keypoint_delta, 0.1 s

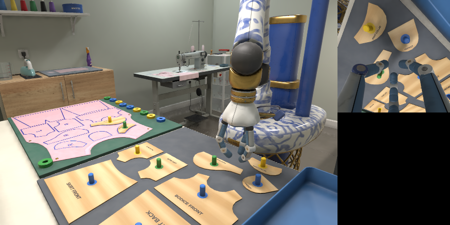R 177 307 556, -2 100 1, -68 0 -74, 26, tips 0 -21 146, 18 11 147, -18 10 147. Base. Camera 386, -1 32 95, 100 3 0

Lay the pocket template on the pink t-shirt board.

R529502472506501502500500495t500501500i500500500m500500500
